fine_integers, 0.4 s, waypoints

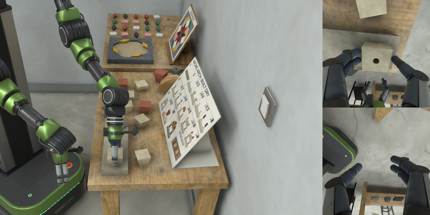R 517 -175 734, 0 -10 -99, 84 -54 6, 65, tips 0 -42 145, 12 40 146, -12 40 146. L 670 -27 824, -2 0 -100, 63 -77 -1, 69, tips 0 44 145, 12 -43 147, -12 -43 147. Base. Camera 1279 -694 1772, -42 66 -62, 82 57 7
51726,-17495,73417,26749,14641,-762,6470,0,-4152,14520,1151,4027,14631,-1152,4027,14631,67021,-2747,82371,-29539,-10545,275,6948,0,4388,14508,1152,-4284,14670,-1152,-4255,14663,0,0,0

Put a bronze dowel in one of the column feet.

51721,-17494,73430,26744,14638,-762,6504,0,-4179,14522,1152,4063,14633,-1151,4063,14633,63741,575,87293,-30165,-9577,1249,3963,0,3332,14522,1152,-2509,14678,-1151,-2482,14672,-7,2,1
